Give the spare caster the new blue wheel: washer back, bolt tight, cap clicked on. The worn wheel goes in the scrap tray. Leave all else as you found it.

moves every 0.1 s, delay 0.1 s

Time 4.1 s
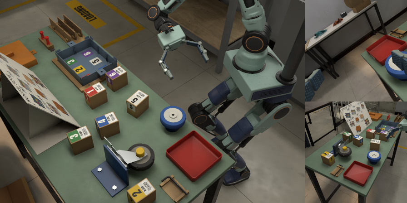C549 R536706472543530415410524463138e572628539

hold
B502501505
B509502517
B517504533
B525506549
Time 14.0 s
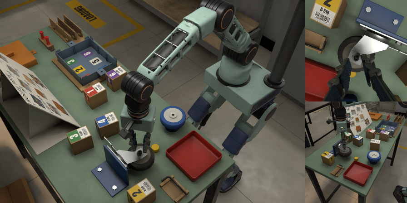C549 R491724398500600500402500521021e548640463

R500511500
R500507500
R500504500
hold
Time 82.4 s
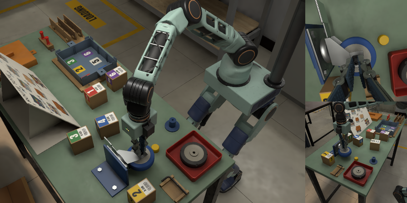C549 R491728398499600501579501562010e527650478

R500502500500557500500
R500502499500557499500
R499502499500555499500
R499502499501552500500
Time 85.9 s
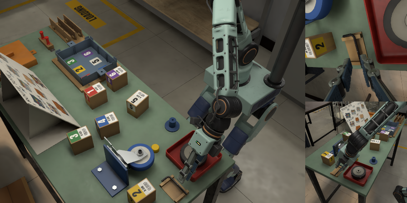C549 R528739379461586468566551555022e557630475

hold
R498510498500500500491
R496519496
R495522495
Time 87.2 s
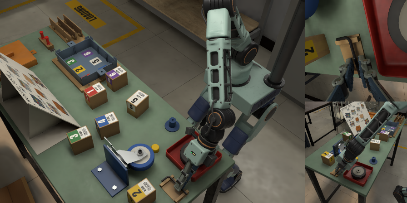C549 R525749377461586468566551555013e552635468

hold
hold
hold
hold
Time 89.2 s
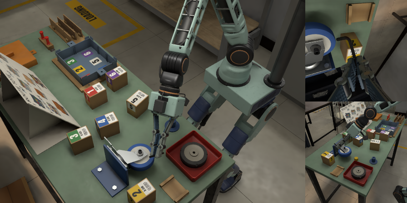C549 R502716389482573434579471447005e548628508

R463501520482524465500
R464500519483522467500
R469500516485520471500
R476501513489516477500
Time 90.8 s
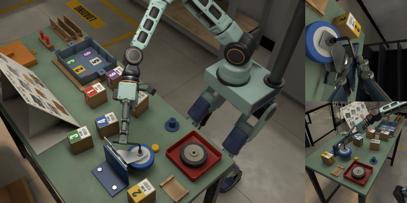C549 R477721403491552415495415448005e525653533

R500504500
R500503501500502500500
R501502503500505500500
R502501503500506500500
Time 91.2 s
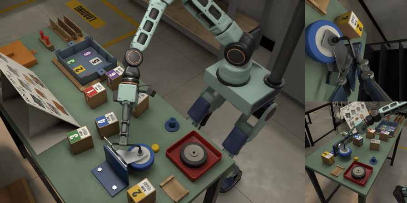C549 R477723403491553416494415448005e525653532

R502500503500507500500
R502500503501507499500
R501500503501506499500
R501501502500503500500
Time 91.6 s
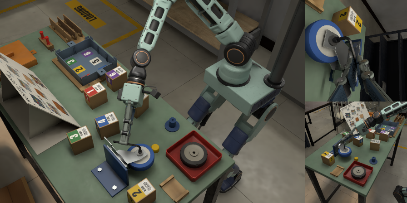C549 R478723404481553417488415448005e528649532

hold
R500503500500498500500
R499503499501496500500
hold
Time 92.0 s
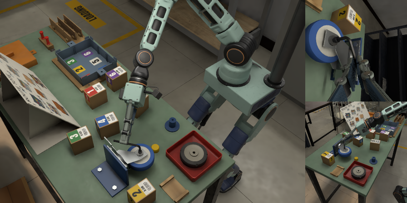C549 R478723404480553418487415449005e528649533

R500502500
hold
hold
R500500500500500500500
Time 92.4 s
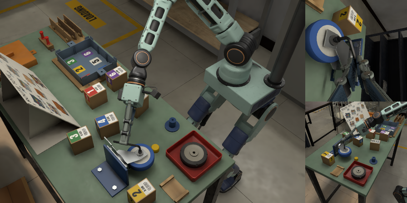C549 R478724404482553417488415449005e527650533

hold
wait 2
R500500500500500500510
hold
hold
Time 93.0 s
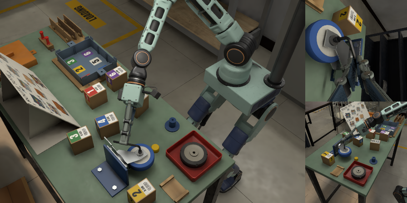C549 R478724404482553417487415449005e528650533

hold
R500499502
R502496507501499501500
R503495508502497502500
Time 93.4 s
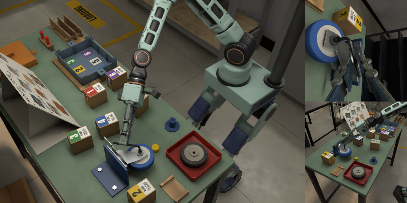C549 R478723404482553417487415449016e528650533

R503496504506494505500
R502497497512489508500
R503496492518484511500
R503496489524479515500
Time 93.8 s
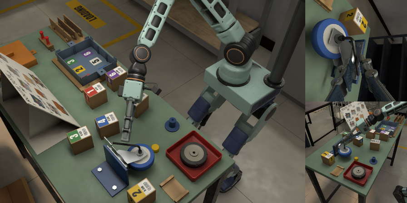C549 R479722406485560421499420440016e532644529

R503495488529475519500
R503494486531470520500
R504494486530466516500
R503495487529464511500e479521448
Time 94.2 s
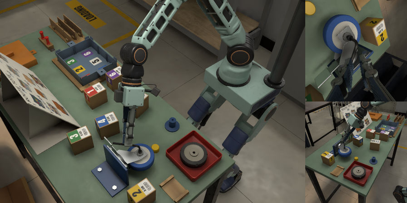C549 R481719401492584446543454422016e538635505

R503496487528464507500e475530445
R502497488525467504500
R503498490520473503500
R503499493515479503500
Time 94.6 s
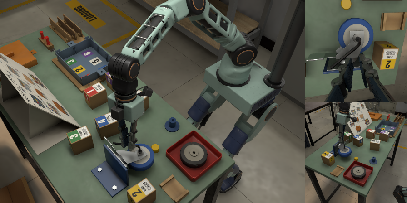C549 R482716396501598483584490446016e529646482

R502499495510486502500
R501500498506493501500
R500501499
R500501499501499500500
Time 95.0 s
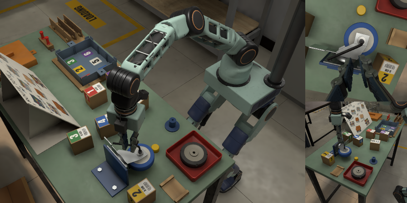C549 R483715394500600499594499465016e529653468

hold
R500500500
R500503500499500500484
R500511500
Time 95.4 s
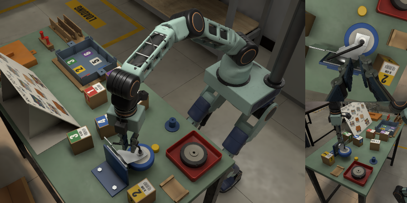C549 R483715393500600501594500466016e529654467

R499516505
R497516516500498500500
R500511527500497500500
R513504533500496500500
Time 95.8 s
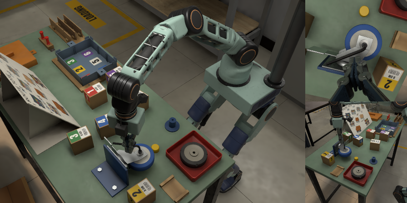C549 R482721396500600500595500468000e528652471

R527500527500495500500e513474532
R536499510500495500500
R537501491500495500500
R529500473501494499500
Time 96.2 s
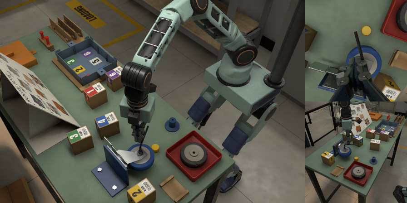C549 R492723407499600499596500474000e533642484

R511500464501494499500
R490502463500495499500
R475501473500495500500
R464500489500495500500
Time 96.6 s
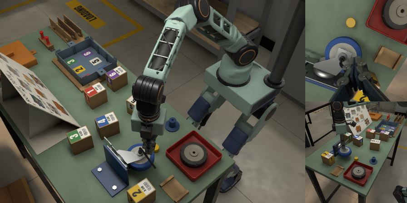C549 R497723393500600500598500482000e532647473

R462501508499495500500
R472501527499495501500
R488500537500495501500e495486534
R509499536500495501500
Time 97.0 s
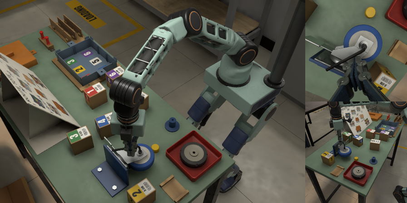C549 R483723395501600500599499490000e527653471

R525500528500495500500
R537499511500495500500
R537499491500495500500
R528500473501495499500
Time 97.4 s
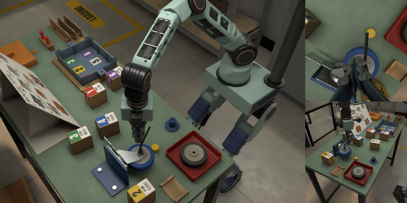C549 R492723407499600500600501497000e531643485

R511500464501495499500
R491502463500495499500
R475501473500495500500
R464501490500495500500
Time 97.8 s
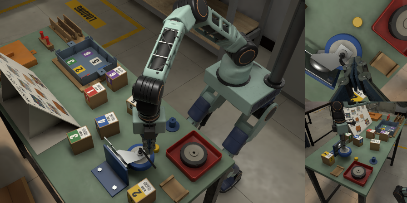C549 R497723393500600500600500505000e531648474

R462501508499495500500
R472500526499495500500e489501519
R488499536499495501500e495487534
R508499536500495501500e505476539
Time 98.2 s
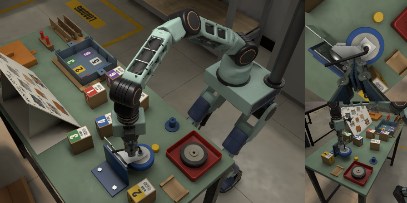C549 R483723395501600500599499513000e525655472

R525500528500495501500
R536500511500495500500
R537500493501495499500
R528500473501495499500
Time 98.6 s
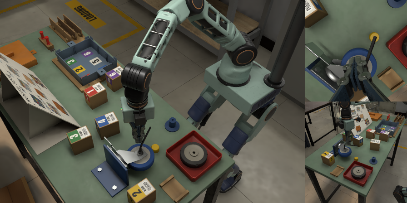C549 R492723407499600499598501521000e530644486

R513500463501495499500
R492501462500495499500
R475501473500495500500
R464501490500495500500
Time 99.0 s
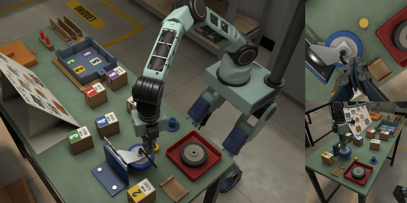C549 R497723393500600501596500528000e529649474

R463501507499495501500
R471501526499495501500e489502520
R487499537499495501500
R507499538500495500500
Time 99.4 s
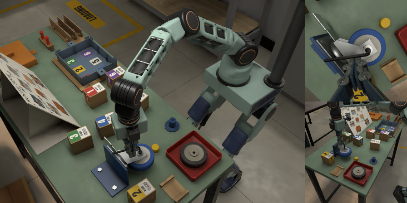C549 R484724395500600500593499536000e525655472

R526499529500495500500
R537500514500495500500
R540501499500495500500
R536501482501496499500
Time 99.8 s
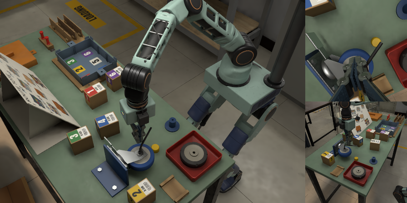C549 R492724407499600500590501543000e529645487

R527501469501496499500
R512501461500497499500e494516469
R499501460500497500500e491523465
R487501466500497500500
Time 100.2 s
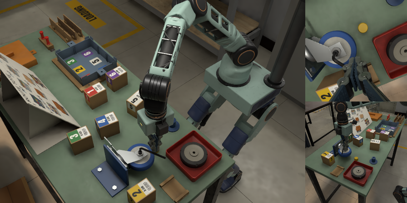C549 R503724395500600500588500548000e530646478

R479501473
R473501482499498500500
R470501490
R469500498499498501500
